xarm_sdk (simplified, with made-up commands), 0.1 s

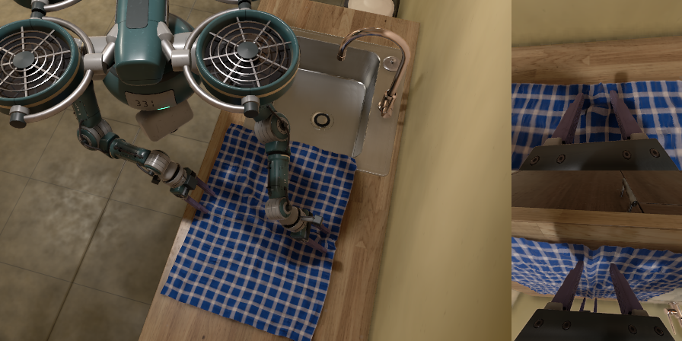R 275 112 37, 21 54 -82, -93 36 0, 50. L 418 459 35, 17 62 -77, 96 -27 -1, 50. Camera 873 231 1458, -44 2 -90, 5 100 0
right.set_servo_cartesian([275.0, 112.4, 36.8, 179.8, 35.2, -111.4])
right.set_gripper_position(530)
left.set_servo_cartesian([418.1, 458.9, 34.7, -179.6, -40.0, 74.3])
left.set_gripper_position(526)

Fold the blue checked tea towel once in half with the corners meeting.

right.set_servo_cartesian([272.7, 113.6, 26.7, 179.8, 35.1, -110.9])
left.set_servo_cartesian([415.4, 460.7, 21.4, -179.6, -40.0, 71.8])
